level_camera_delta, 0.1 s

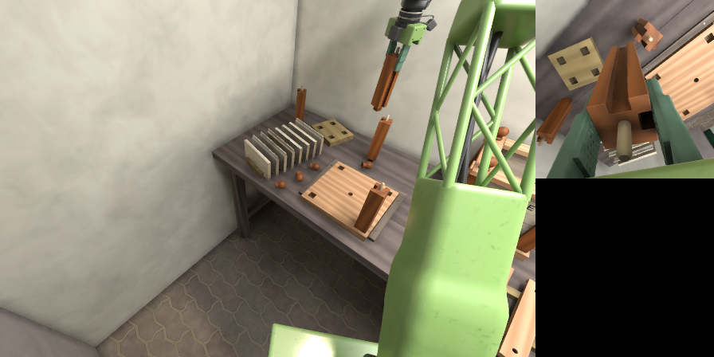R 428 337 867, 1 100 1, 35 1 -94, 41. Base. Camera 723, 0 71 70, 100 0 0

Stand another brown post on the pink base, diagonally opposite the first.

R482509482500518501486 B500500500
